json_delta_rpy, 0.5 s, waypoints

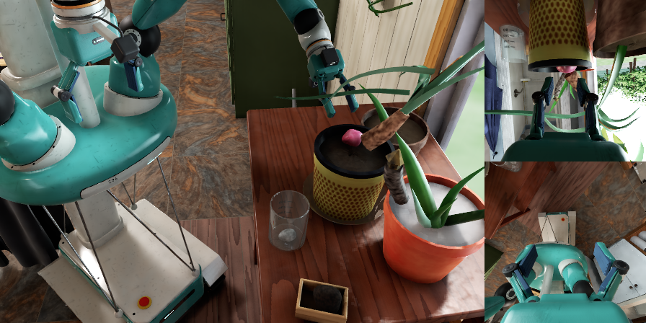R 417 -117 374, 0 0 -100, 0 -100 0, 96. L 581 342 199, 74 -45 -50, 56 82 9, 42. Camera 910 -362 711, -50 55 -67, 75 66 -2

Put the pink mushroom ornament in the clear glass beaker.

{"right": {"position": {"x": -0.3, "y": -0.1, "z": 0.1}}, "left": {"position": {"x": 42.5, "y": -25.3, "z": -28.6}, "rotation": {"roll": 0.3, "pitch": 0.3, "yaw": 0.4}, "grip": 0.55}}
